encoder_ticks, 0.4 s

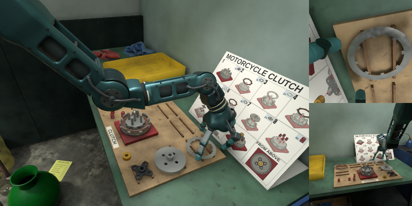R joints 45 31 64 -23 -61 -143, 429 -398 51, 0 0 -100, -23 97 0, 121, tips 0 -38 152, 73 42 152, -73 42 152. Torso joints 798. Base. Camera -96 -453 546, 73 40 -56, 49 -87 1
2557,2397,2773,1788,1355,421,121,0,-38,152,73,42,152,-73,42,152,798,0,0,2048

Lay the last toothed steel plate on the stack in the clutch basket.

2557,2403,2708,1774,1410,449,121,0,-38,152,72,42,153,-73,42,153,798,0,0,2048
